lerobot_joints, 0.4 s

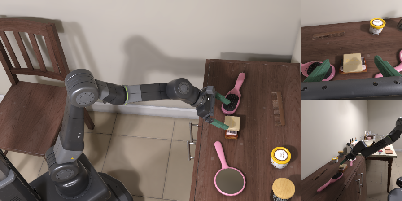R joints 15 32 81 -52 30 -113, 676 -295 904, 55 -55 -62, -71 -71 0, 110. Torso joints 214. Camera 45 -933 2199, 27 54 -80, 81 -57 -11
{"j1.pos": 14.8, "j2.pos": 32.3, "j3.pos": 80.7, "j4.pos": -51.5, "j5.pos": 29.9, "j6.pos": -112.7, "grip.pos": 100, "t1.pos": 214.1}

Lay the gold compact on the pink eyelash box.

{"j1.pos": 13.1, "j2.pos": 28.3, "j3.pos": 83.5, "j4.pos": -51.0, "j5.pos": 32.0, "j6.pos": -112.5, "grip.pos": 100, "t1.pos": 214.0}
